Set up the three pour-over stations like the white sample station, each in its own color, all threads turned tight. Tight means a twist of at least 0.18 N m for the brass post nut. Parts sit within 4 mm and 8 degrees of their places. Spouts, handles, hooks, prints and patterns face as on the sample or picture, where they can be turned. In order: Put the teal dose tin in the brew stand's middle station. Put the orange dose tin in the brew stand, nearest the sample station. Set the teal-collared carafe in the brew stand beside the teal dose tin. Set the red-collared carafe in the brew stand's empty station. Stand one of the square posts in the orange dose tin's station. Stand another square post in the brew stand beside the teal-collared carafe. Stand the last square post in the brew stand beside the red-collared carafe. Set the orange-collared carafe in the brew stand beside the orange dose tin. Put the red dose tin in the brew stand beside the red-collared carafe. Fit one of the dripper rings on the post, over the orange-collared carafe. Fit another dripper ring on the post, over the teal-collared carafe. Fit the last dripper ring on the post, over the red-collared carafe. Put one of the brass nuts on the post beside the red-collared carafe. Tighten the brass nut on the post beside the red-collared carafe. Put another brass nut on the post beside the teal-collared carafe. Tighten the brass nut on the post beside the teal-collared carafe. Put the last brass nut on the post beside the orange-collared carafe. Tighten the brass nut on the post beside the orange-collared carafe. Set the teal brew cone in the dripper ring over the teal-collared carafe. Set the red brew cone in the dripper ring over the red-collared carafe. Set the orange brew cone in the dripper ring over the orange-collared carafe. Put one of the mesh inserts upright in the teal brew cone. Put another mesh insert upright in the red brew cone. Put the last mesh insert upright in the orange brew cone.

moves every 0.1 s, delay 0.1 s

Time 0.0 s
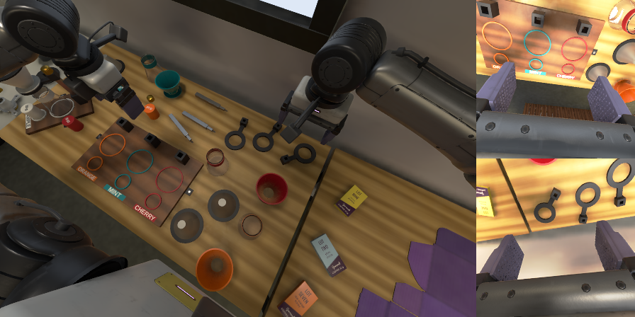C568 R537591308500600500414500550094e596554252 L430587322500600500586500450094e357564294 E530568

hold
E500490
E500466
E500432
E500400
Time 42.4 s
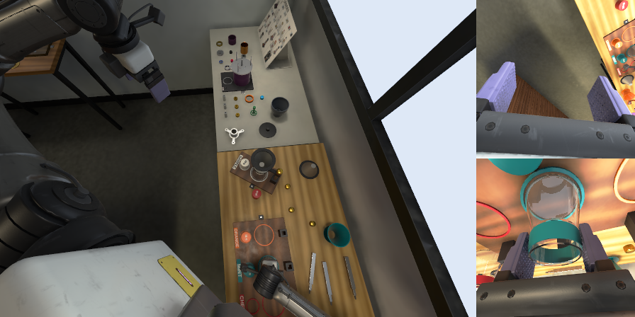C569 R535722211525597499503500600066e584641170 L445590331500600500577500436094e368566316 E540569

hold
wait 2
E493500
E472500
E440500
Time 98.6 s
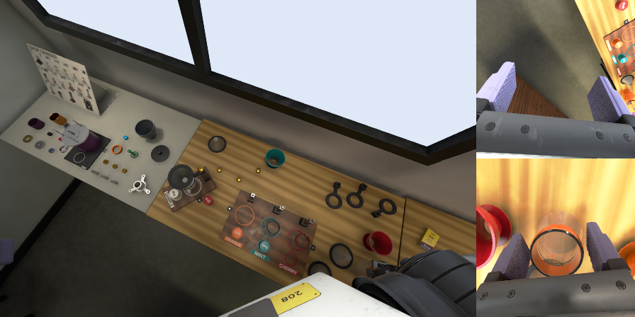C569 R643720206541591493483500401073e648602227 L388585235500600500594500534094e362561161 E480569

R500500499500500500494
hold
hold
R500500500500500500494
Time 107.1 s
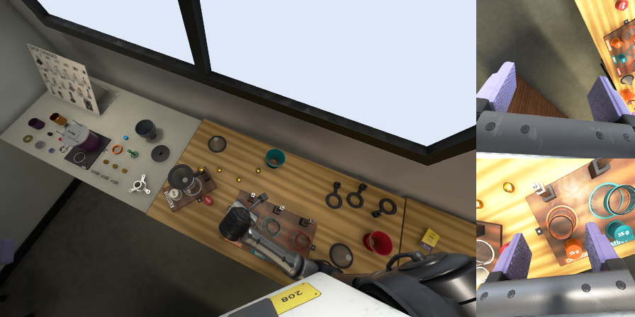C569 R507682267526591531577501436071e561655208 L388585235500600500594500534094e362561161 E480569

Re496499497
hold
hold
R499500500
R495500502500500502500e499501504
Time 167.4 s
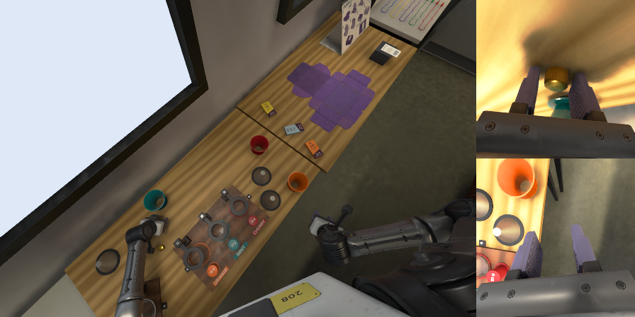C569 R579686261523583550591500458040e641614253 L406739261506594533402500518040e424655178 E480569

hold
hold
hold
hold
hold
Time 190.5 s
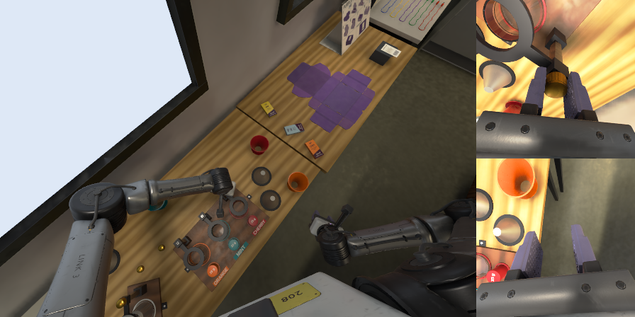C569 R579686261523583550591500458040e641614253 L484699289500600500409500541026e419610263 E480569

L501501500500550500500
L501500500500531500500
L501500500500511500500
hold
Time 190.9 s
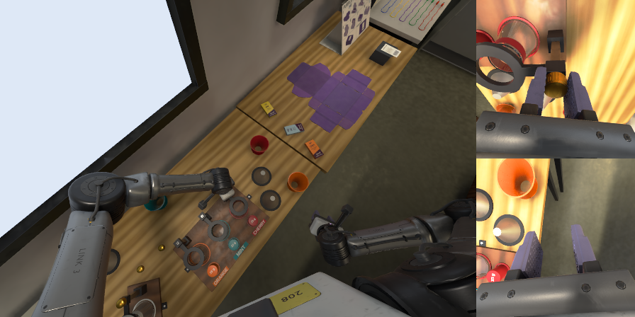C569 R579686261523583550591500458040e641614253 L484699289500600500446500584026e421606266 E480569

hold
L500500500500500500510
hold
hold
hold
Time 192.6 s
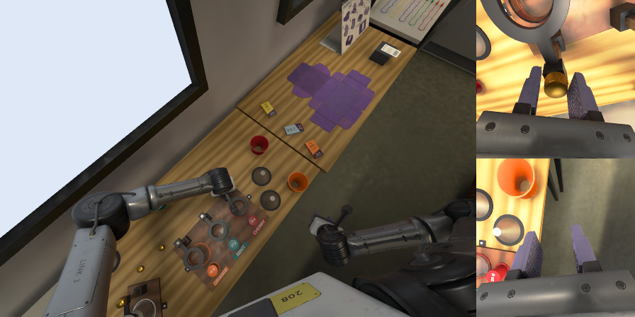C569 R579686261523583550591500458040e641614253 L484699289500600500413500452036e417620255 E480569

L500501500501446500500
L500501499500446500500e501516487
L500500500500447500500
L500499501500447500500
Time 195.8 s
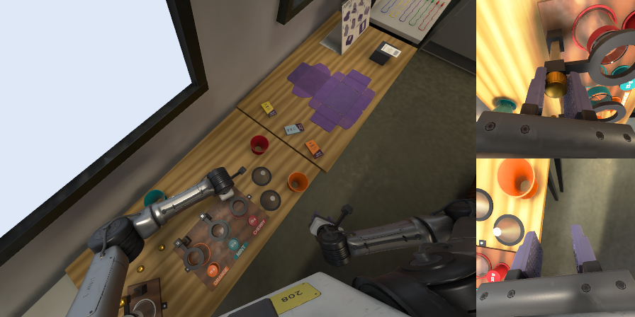C569 R579686261523583550591500458040e641614253 L484699289499600500539500408026e419634243 E480569

L500500500500553499500
L500500500500553499500
L501500500500554500500
L501500500500554500500e499480517
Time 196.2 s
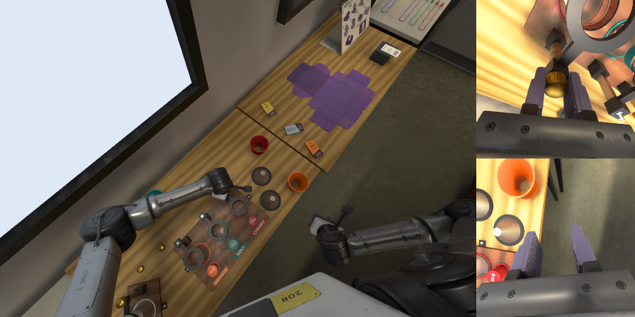C569 R579686261523583550591500458040e641614253 L484699289500600500452500412026e417625251 E480569

L501500499501554500500
L501500499501554500500
L501500500500553500500
L500500500500553500500
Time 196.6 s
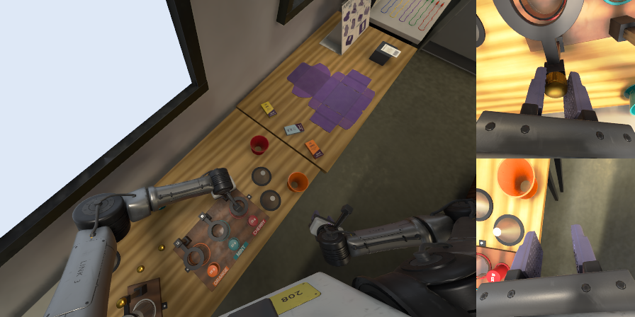C569 R579686261523583550591500458040e641614253 L484699289500600500407500464026e417619256 E480569

L500500500500554500500
L500500500500554500500
L501500499500555500500
L501500500500556500500
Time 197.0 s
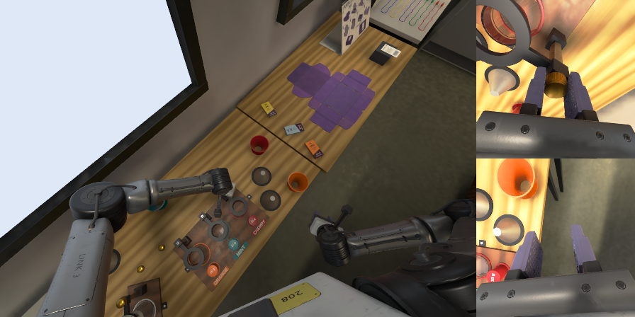C569 R579686261523583550591500458040e641614253 L484699289500600500408500540027e418612262 E480569

L501499500500551500500e508482514
L501499500500532500500
L501499500500513500500
hold
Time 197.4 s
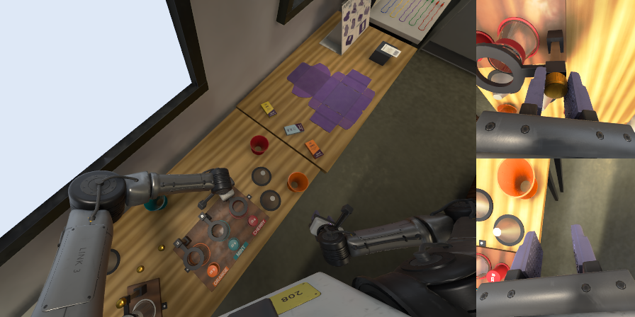C569 R579686261523583550591500458040e641614253 L484699289500600500446500584026e421606267 E480569

hold
L501499499500498500500
L501499499500496500514
L501499500500496499500
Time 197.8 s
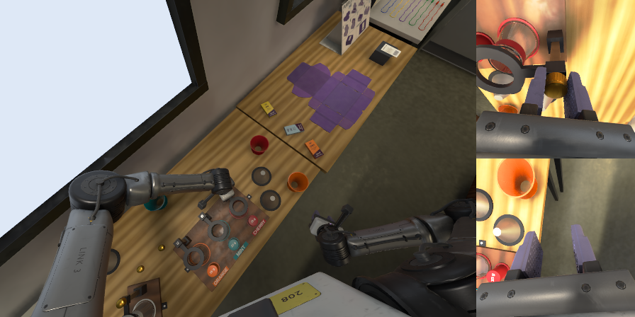C569 R579686261523583550591500458040e641614253 L484699288499600501444499583026e421606266 E480569

L500499500499498499500
hold
hold
hold
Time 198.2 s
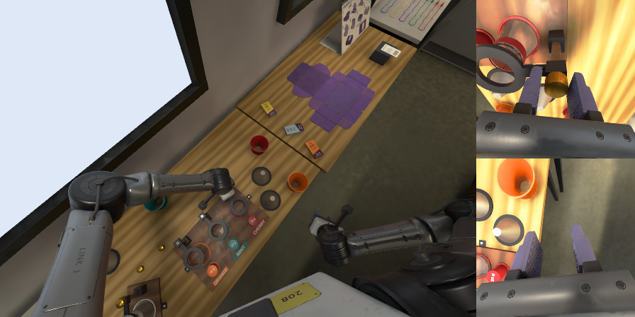C569 R579686261523583550591500458040e641614253 L484699288500600500443500582039e421606266 E480569

hold
hold
L500493500
L500485500
L500475501500497500500
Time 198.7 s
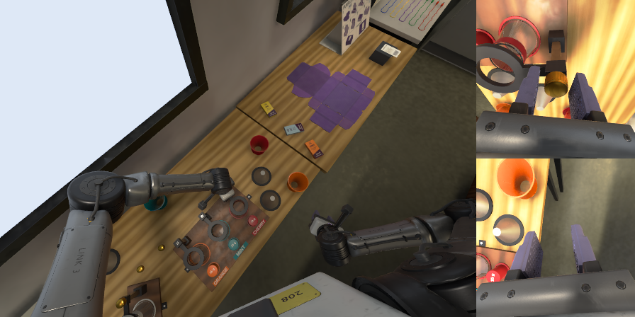C569 R579686261523583550591500458040e641614253 L484698288500600500443501582040e420605266 E480569

L500469500500494500500
L497470498500488500500
L492478494500484500512
L486491489500482500500
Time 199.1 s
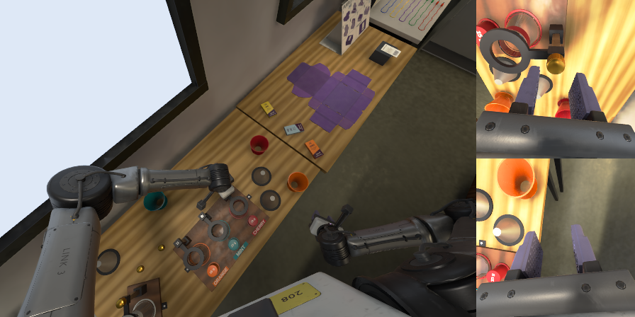C569 R579686262523583550591500458040e641614253 L483685288501600500433500574040e414598267 E480569

L481501485500481500500
L479505483500481500500
L479506483500481500500
L479506484499481500500
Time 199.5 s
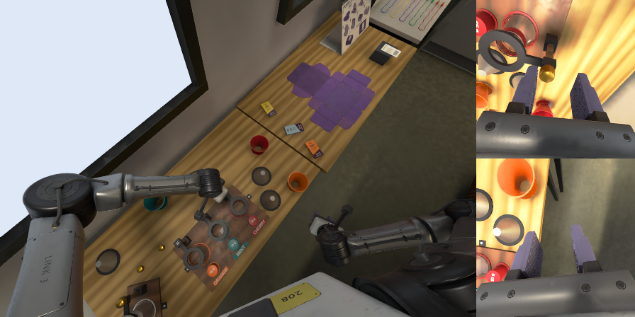C569 R579686261523583550591500458040e641614253 L476684283501600500417500555049e407599262 E480569

L479506484499482500500
L478505484500482500500
L478505483500481500500
L478506483500481500500
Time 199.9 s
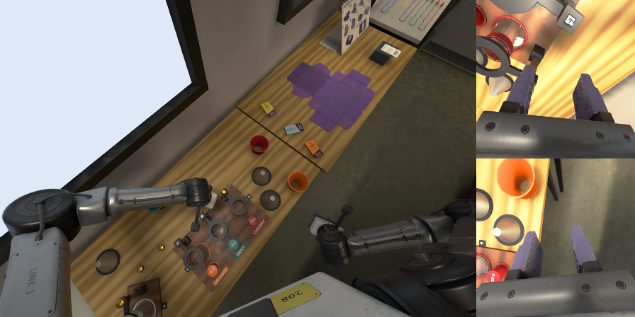C569 R579686261523583550591500458040e641614253 L466687275501600500404501526052e395603252 E480569

L479506483500482501500
L479506483500482500500
L478506484500481500500
L478505484500481500500
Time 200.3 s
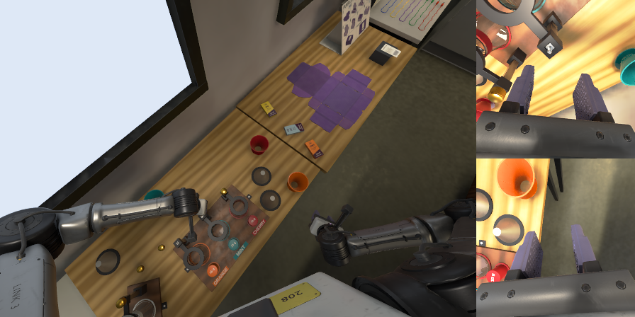C569 R579686261523583550591500458040e641614253 L457689267501600500400501499052e387605241 E480569

L479505484500482500500
L479506483500482500500
L478506483500481500500
L478505483500481500500
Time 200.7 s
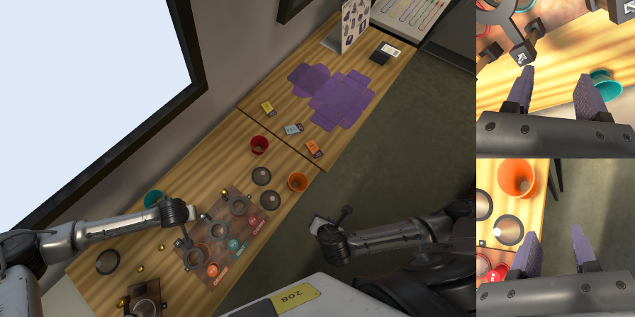C569 R579686261523583550591500458040e641614253 L448691261500600500403500474052e382606233 E480569

L479505484500482500500
L479506484500482500500
L479506483500481500500
L479505483500481500500
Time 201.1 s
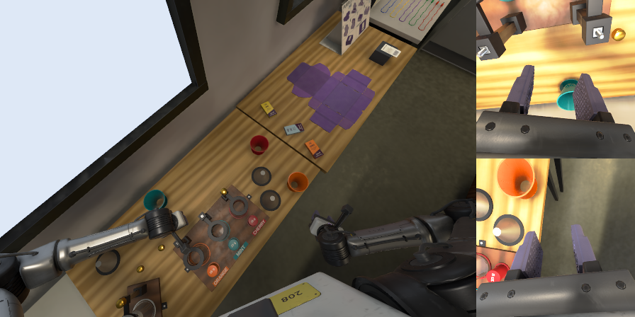C569 R579686261523583550591500458040e641614253 L438694253500600500416501445052e375607218 E480569

L479505484500482500500
L478506484499482500500
L478506483500481500500
L479505483500481500500
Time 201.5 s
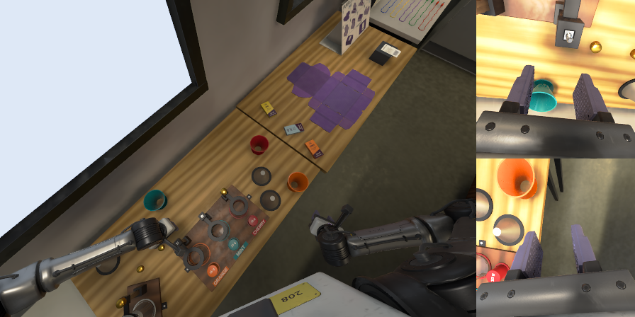C569 R579686261523583550591500458040e641614253 L428696246500600500435500424052e371605207 E480569

L479505483500482500500
L479505484500482500500
L478506484500481500500
L479508484500481500500
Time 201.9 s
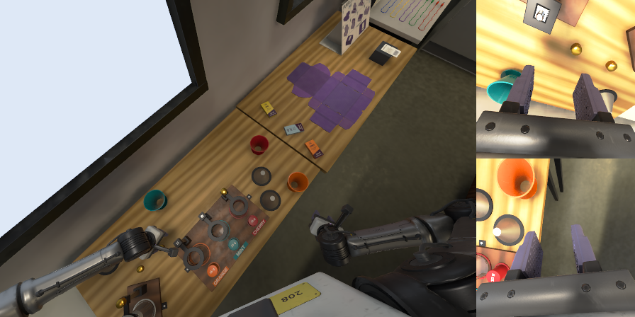C569 R579686261523583550591500458040e641614253 L419699239500600500458500409052e368603197 E480569

L481510485500481501500
L485514488500482500500e499499491
L487519490500482500500
L490524493500482500500
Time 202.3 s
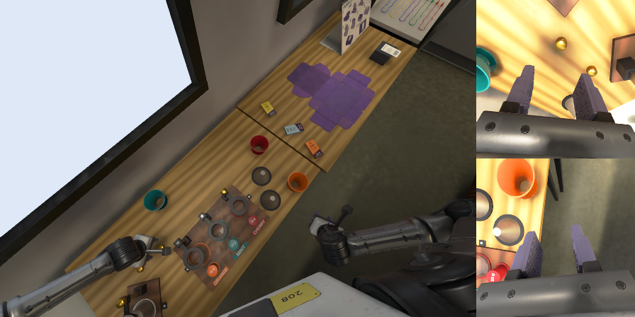C569 R579686261523583550591500458040e641614253 L412703233500600500482500402052e367602192 E480569

L494529495500481500500
L497534497500481500500
L499536499500482500500
L500535500500483500500
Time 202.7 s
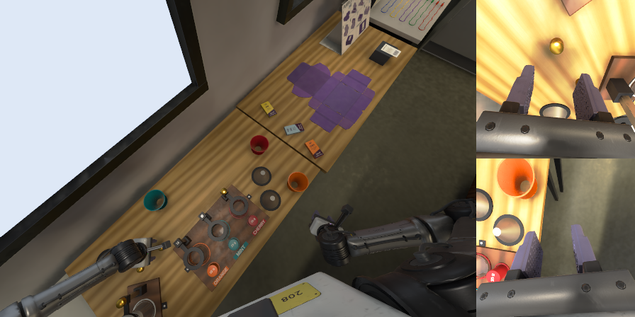C569 R579686261523583550591500458040e641614253 L409717231500600500514500401052e372611192 E480569

L500531500500485500500
L500523500500489500500
L500514500500494500500
L500506500500497501500
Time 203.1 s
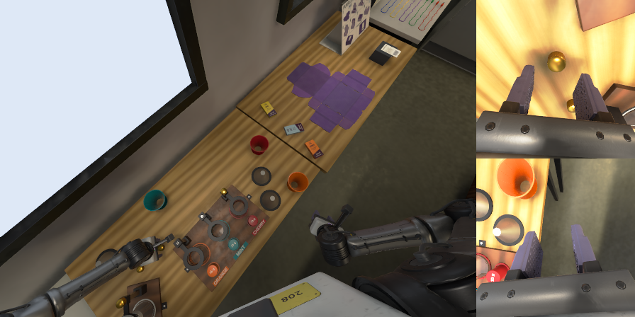C569 R579686261523583550591500458040e641614253 L409729231500600500533500405052e376618194 E480569

hold
hold
hold
L500506500500501500488
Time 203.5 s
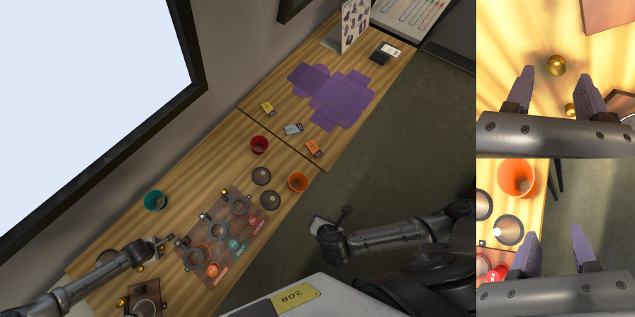C569 R579686261523583550591500458040e641614253 L409730231500600500534500406052e376619194 E480569

L501514500
L502518500500500499500
L501518500
L500515500
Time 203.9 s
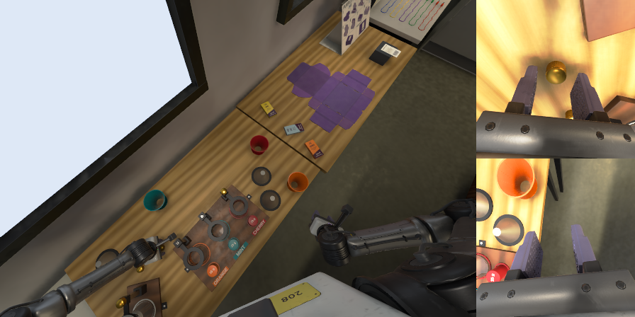C569 R579686261523583550591500458040e641614253 L410736231500600500534500406040e380623196 E480569

L500512499
hold
hold
hold
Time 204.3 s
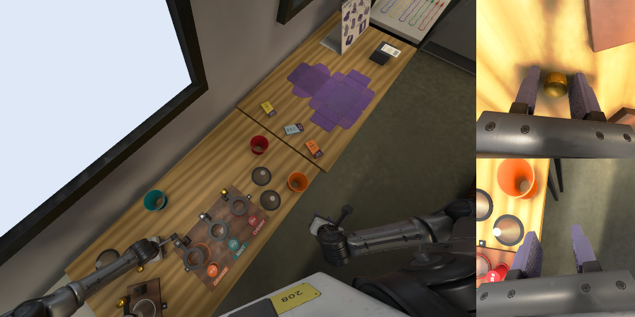C569 R579686261523583550591500458040e641614253 L410740231500600500534500406040e381625196 E480569

L500500501500500500460
hold
hold
hold
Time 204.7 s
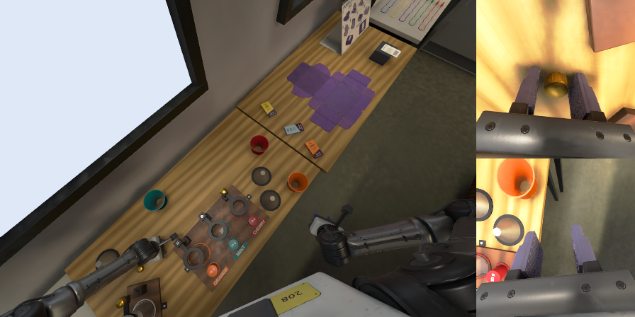C569 R579686261523583550591500458040e641614253 L409740231500600500534500406034e381625196 E480569

hold
hold
hold
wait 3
L500495500500498500500
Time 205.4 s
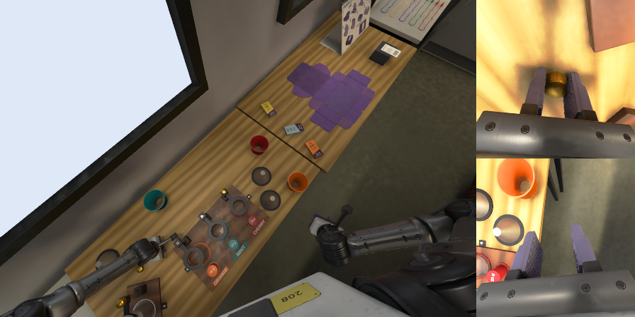C569 R579686261523583550591500458040e641614253 L410740231500600500534500406026e381625196 E480569

L500488500500496500500
L500476500500493500500
L499465500500489500500
L499455500500486500500
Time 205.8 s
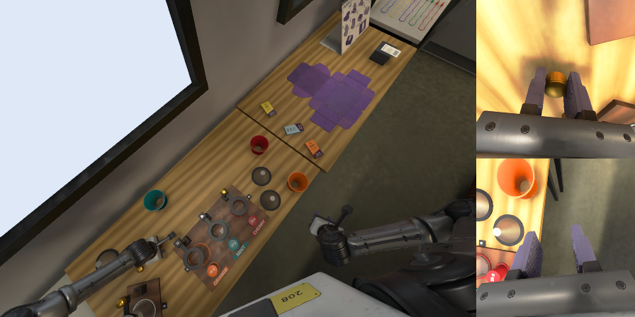C569 R579686261523583550591500458040e641614253 L410730231500600500544500410026e377620192 E480569

L500450500500484500500e482471485
L503451501500483500500
L506454504500483500500
L511459506500483500500
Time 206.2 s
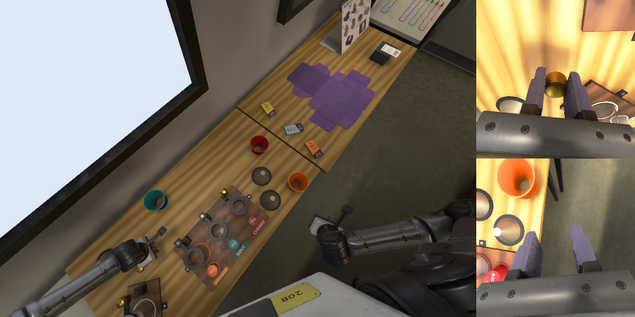C569 R579686261523583550591500458040e641614253 L411710232500600500564501423026e370609186 E480569

L515465509500482500500
L520472512500482499500
L523477515500482499500
L528482518500482500500
